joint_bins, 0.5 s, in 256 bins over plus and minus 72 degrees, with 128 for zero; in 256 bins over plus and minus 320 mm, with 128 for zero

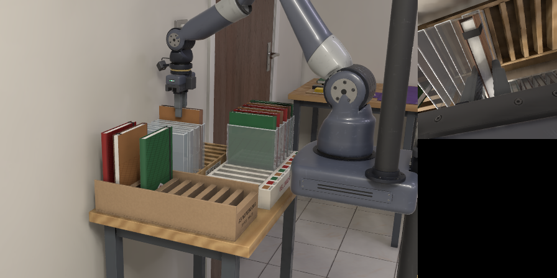R joints 5 44 75 0 61 -5, 570 -40 203, 0 0 -100, 0 -100 0, 17. Torso joints 541. Base. Camera -142 1338 564, 39 -88 -28, -91 -41 2

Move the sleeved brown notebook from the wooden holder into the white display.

128 129 128 128 127 128 72 128 128 128 128
